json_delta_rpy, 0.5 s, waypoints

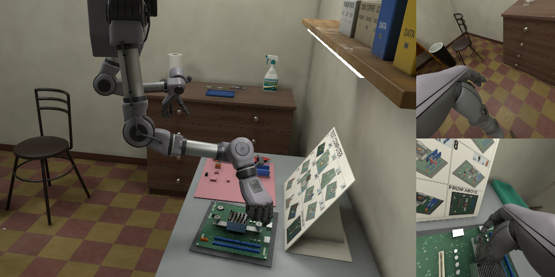R 431 -446 66, -1 0 -100, 43 -90 -1, 14, tips 15 26 124, 22 66 126, 5 44 74, -11 40 66, -27 38 59. L 219 359 139, 38 3 -92, 69 -67 27, 96, tips 15 12 123, 26 -105 124, 5 -106 125, -16 -106 122, -40 -102 103. Base. Camera 143 -1356 713, 12 92 -38, 99 -11 4

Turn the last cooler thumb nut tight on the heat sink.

{"right": {"position": {"x": 2.9, "y": -0.8, "z": 0.1}, "rotation": {"roll": 0.2, "pitch": -0.5, "yaw": 61.9}, "thumb": {"thumb_x": -0.3, "thumb_y": 0.3, "thumb_z": 0.0}, "index": {"index_x": -0.1, "index_y": 0.1, "index_z": 0.0}, "middle": {"middle_x": 0.0, "middle_y": 0.0, "middle_z": 0.1}, "ring": {"ring_x": -0.2, "ring_y": 0.0, "ring_z": 0.1}, "little": {"little_x": -0.3, "little_y": -0.1, "little_z": 0.1}}, "left": {"position": {"x": 0.3, "y": -0.4, "z": -0.1}}}
